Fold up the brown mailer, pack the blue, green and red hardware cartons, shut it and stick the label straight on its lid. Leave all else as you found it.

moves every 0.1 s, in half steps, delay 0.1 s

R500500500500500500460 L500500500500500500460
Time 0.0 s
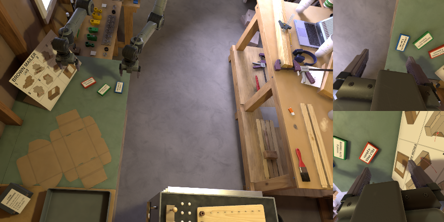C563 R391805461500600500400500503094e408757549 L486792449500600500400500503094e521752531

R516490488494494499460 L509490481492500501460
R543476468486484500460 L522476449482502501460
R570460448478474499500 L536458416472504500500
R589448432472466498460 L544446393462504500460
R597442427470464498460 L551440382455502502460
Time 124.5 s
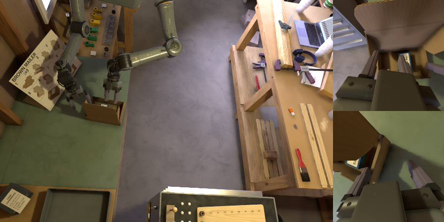C563 R415826407532589467410518461094e404770512 L460787400491574433412525539064e540735463

L444398457493526477500e423448461
L442414441495522479500e427438463
L448444424496516485500
L458474413497508492500
L472492425
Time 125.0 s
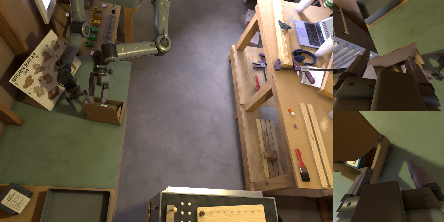C563 R415826407532589467410518461094e404770512 L445765384491572431427542554089e522721454

L484496443500502500500
L494500469
hold
hold
hold
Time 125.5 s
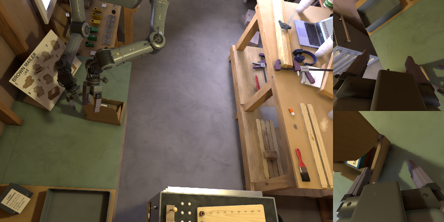C563 R415826407532589467410518461094e404770512 L442763374490572431428543555089e518718453

hold
hold
L502502502
L501504504
hold
hold
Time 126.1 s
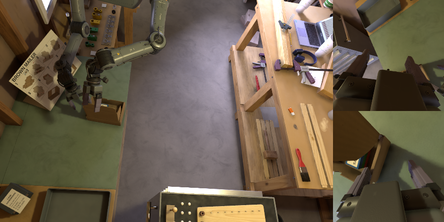C563 R415826407532589467410518461094e404770512 L442764374490572431428543555089e519718453

L502500500
hold
L500512488
L497532467
L494546457
L494550457
L497540479
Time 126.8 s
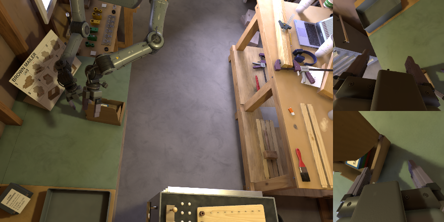C563 R415826407532589467410518461094e404770512 L441771366490572431428543555089e513719454

L502518516
L506504545500502498500e530508500
L509500560e538510501
L509498566e536516505
L510500568502500498500e529520506
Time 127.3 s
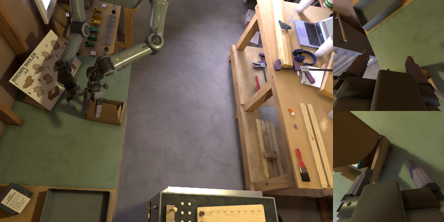C563 R415826407532589467410518461094e404769512 L442774375490572431429543555089e521722455

L508504568e527520506
L508510568502502498500
L509516566504502499500
L509522566
L507522562503502496500
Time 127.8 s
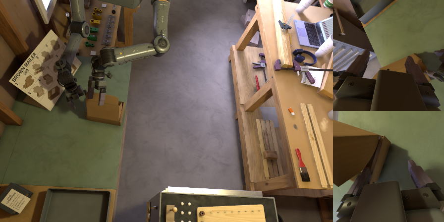C563 R415826407532589467410518461094e404770512 L445776393490573433430543557089e527729457

L506522555505502497500
L505524551507502497500
L503528549507504495500
L499536546509506495500
L498546540511506495500
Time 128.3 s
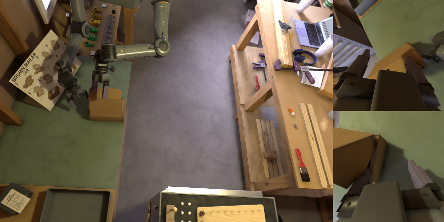C563 R416826407533588466410518461094e404770513 L447782406492575435432543559088e527735460

L500552528513506494500e499508504
L499556518513506494500
L497556506511506495500
L496556499513506494500
L497552492515508492500
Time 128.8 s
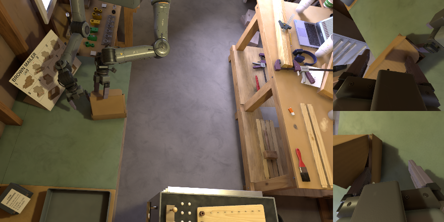C563 R416826407533588466410519461094e404770513 L446795410492582443436540566089e526738461

L499548492519508493500
L501536494517506494500
hold
L502506500
hold
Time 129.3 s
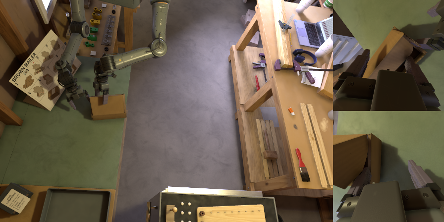C563 R416826407532589466410518462094e404770513 L446803408493588453442534574089e523738461

hold
R494514511501512506500 L505504509500484500500
R491514517501522506500 L507504521500472502500
R493514521499526506500 L504506527499470504500
R493514523499526506500 L503508523499474504500
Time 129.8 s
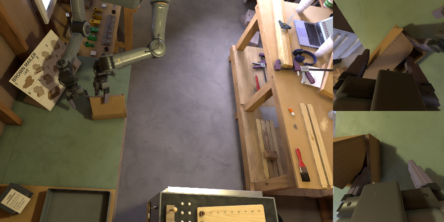C563 R415826408528589464406518471094e405772518 L447803411498588453432533566091e520740463

R493514523501522506500 L499520518500482502500
R495514521501518506500 L498534516
R495514518501510504500 L498540516
L498542516501496504497
L498532512
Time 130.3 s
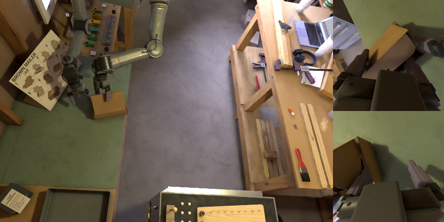C563 R414826410521588458402518488094e405775523 L447809415503588452427535559093e518744465

L499520510
hold
hold
hold
hold
R498502512504496503500 L499502506505496509500e511496495
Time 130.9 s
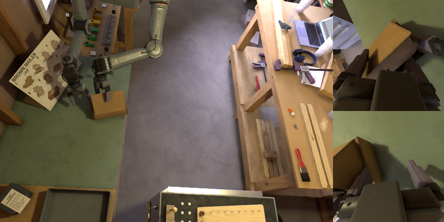C563 R414826410521588458402518487094e405775523 L447810415504587451427536558092e518744465

R499494510504494501500 L501490504505494509500
R498494500505484495500 L504482501505492509500
R497498490504476486500 L503478496503492507500
R502506488502478484500 L503474492501494504500
R503512496504484488500 L503476494500496502500
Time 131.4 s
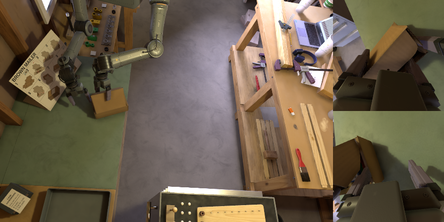C563 R414825410533588465406525475094e408771516 L447806415502588453423531556089e519743464

L503488496500496500500
R500502500
R502502500500500500500
hold
R500500500
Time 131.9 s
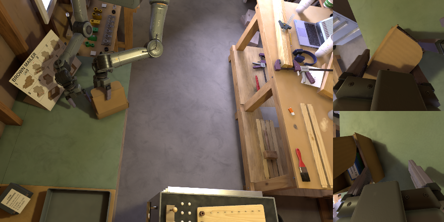C563 R414827410538587468409529471094e408770514 L448804414502588453422531554089e518742464

L500500500
hold
R500500500500500500460 L498498500
R502486500498498502460 L493480503e498448469
R504468501495496505460 L493458507e497402449
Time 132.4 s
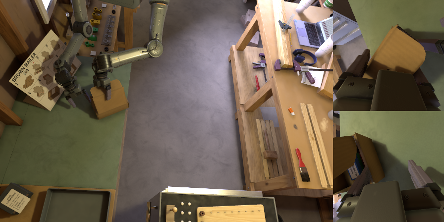C563 R414826410538587468409529471094e408770514 L447803415502588453422531554089e517738461

R517472507488492512500 L499444506500500500500e495390453
R536488515481486517500 L498442512e489394464
R549500523479482521460 L498442516e486400474
R551500522477482521469 L494442511e486410482
R545506513482488516500 L495446507e485422490
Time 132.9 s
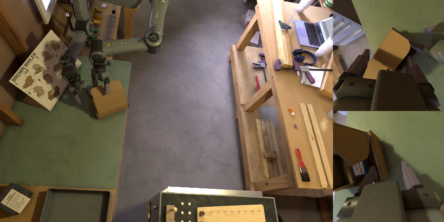C563 R423822414528587459410509457047e406776526 L446788417502588452422531554089e515710452

R532518505489492508500 L497452510e491440495
R517532492 L497470506e492462499
R508546485498498502500 Le494484501
R505550482
R502546484 L500500500
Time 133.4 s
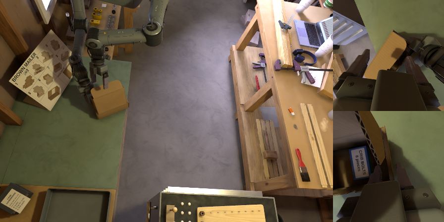C563 R429830412525585454412500452038e401776525 L445779419502588453422531554089e514700451

R501528490
R499510496
hold
R500500500500500500462
hold
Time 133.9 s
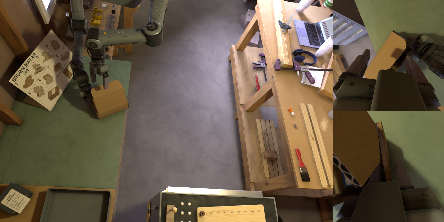C563 R429835411525585454412500452038e401775523 L445779419502588453422531554089e514700451

hold
hold
hold
hold
hold
hold
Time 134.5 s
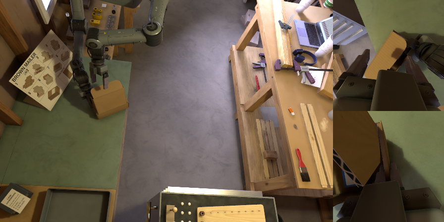C563 R429835411525585454412500452013e401775523 L445779419502588453422531554089e514700451

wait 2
R500500500500502500500
R496500499500512500500
R490500499500524500500 L500500498
R488500500500532500500 L496494483496504499500
R488500500500534500500e501506510 L493484463490508499500e500470500
R490500501500534500500e503508510 L493478450488512500500e498450500
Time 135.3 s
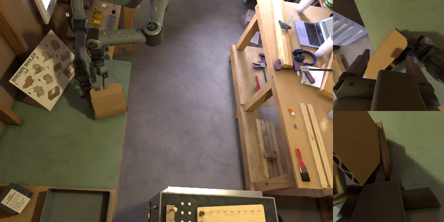C563 R427835411516585450405500469013e401776526 L445778416501587451423532555089e513698451

R492500499500536500500 L492476444488514500500e502456500
R496500499500536500500 L494478445486514500500e506470501
R496500499500534500500 L492478446486514500500e510482501
R498500500500530500500 L493478450488512500500e510492499
R500500500500526500524 L494484459490510501500e514504500
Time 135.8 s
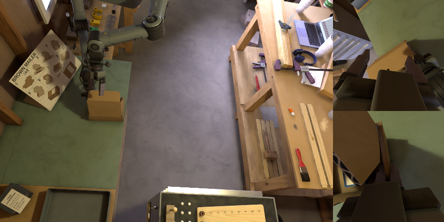C563 R425835410499585447400500502013e403776526 L442772401495580441431540560089e515690451

R502500500500518500500 L496490475494508501500e514506500
Le506504499
hold
hold
hold
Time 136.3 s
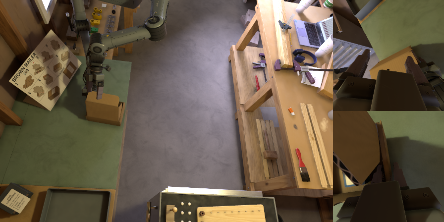C563 R425835411493585448401500513037e404776525 L442770397492578438433542562089e516691451

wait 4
L498498498
hold
hold
hold
R503472510
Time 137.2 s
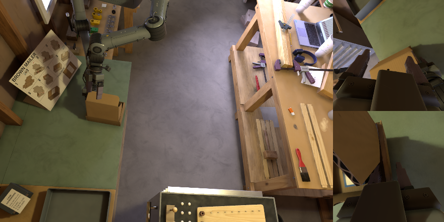C563 R425835411493585448401500513037e404776525 L442770396492578438433542562089e516691451

R503448521
R502462516e472504510
Re462500495
Re463496489 L500500500
R498498500500500500540e467494489
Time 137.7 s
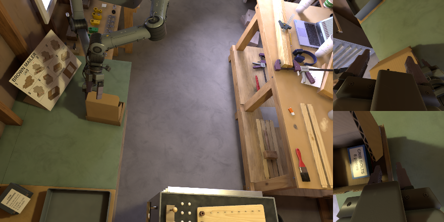C563 R426828413493585448401500513037e396776526 L441770397492578438433542562089e516691451

R499482504502494498540e478498501
R497458508503488496540
R482458499507482493540
R464476487512474490540
R451488479512470486540
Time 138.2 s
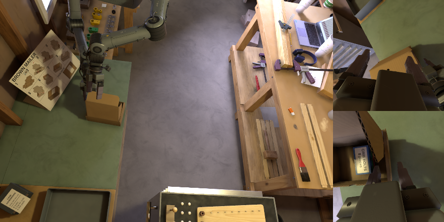C563 R423820414502587451400504502057e397777527 L442770397492578438433542562089e516691451

R447492478512468486530
R462498480510468489500
R484502482507468493500
R502514486505468495500e501476454
R510522489502470498500 L500502500
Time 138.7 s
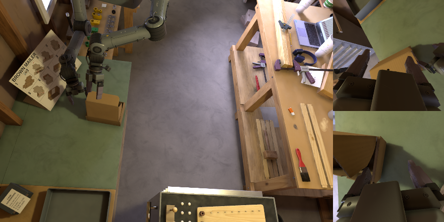C563 R414820408525590463405515472094e405771516 L442770397492578438433542562089e516691451

R505526495500482500500 L500522502
R502526498500494500500 L501546504
R500528502 L502554512500500498500
R498524500 L501546520502500498500
R498524502 L502538529
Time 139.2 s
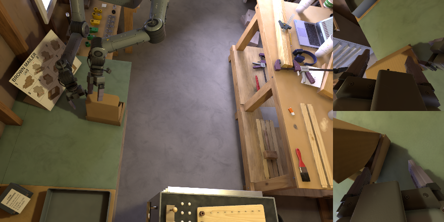C563 R415825407531589467410516461094e403770512 L442779398492578438433542562089e515697451

R498524502 L505534535502502498500
L505534537
L505536535504502499500
L504538531e496512501
L503540523505502497500
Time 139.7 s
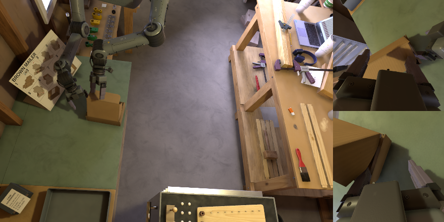C563 R416826407533589468410519460094e404769512 L443789407492580441435541564088e516702451

L501544510509504495500
L501546496511504495500
L503544490515506496500
L509540493519506495500
L510536497517504496500
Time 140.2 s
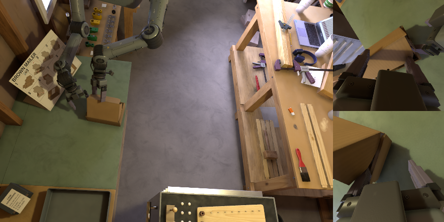C563 R416826406533588467410519461094e404769512 L443799408494585448439538570089e513706452

hold
hold
L505524495
hold
L507514495507504505500
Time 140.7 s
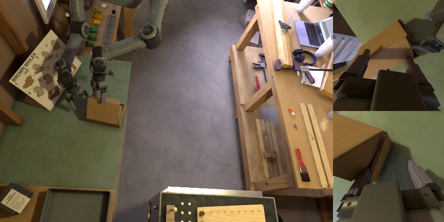C563 R416826406533588466410519462094e404769512 L443800408496587451440538571088e512706452

L511504495507508505500
L511498492505510505500
L510494487504508503500
L506502485
L504516484
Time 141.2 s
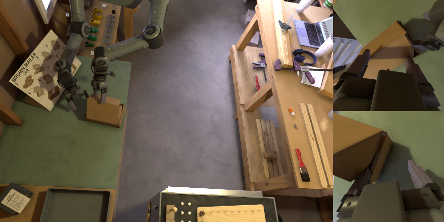C563 R416826406533588466410519462094e404769512 L444798407492588453444535575088e515705451

L505528491e494508501
L507540495
L507542497
hold
hold
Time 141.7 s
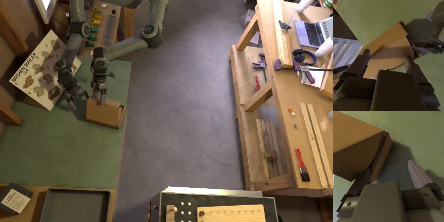C563 R416826406532588466409519462094e404770512 L444801405494587451444538574088e513706451

hold
hold
hold
L501492492
L500474488504502503492
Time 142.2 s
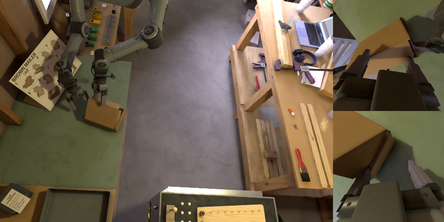C563 R416826406532588466409518462094e403770512 L444802405493588452444536575088e514706451

L498462484
L496458485502506500500
L492452485499516494500
R497512510501500506500 L487450480497526490500
R499498508502510502500 L481456479497530490500e486460500
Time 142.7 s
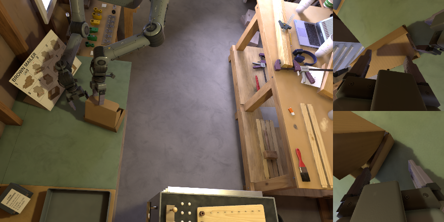C563 R416827406531589466409518462094e403770512 L443790400491588454452537580080e515698451

R503482507504520499500 L481462481498530488486
R504484503502524498500 L484474486496530487500
R500500498500522498500 L486488488495530489500
R498516502500512498500 L486496496497530490500
R498522502500504500500 L486498498498530488500
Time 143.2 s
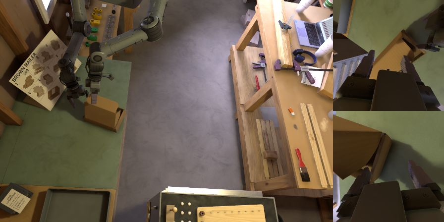C563 R416825407527589463404521479094e405771516 L438782396487588454482543588066e511692451

R498524500 L488498496497526490500
R500528500 L490500499497522492500
R500528502
hold
L500502500500500500500
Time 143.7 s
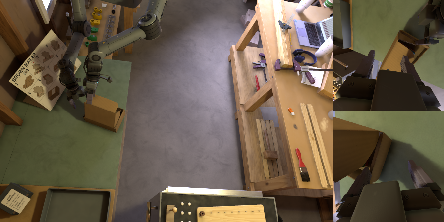C563 R416827407530588463405524479094e406771515 L436782396485588455502545589066e509691452

hold
L502504502
L505516509
L506530517500502500500
L507536523
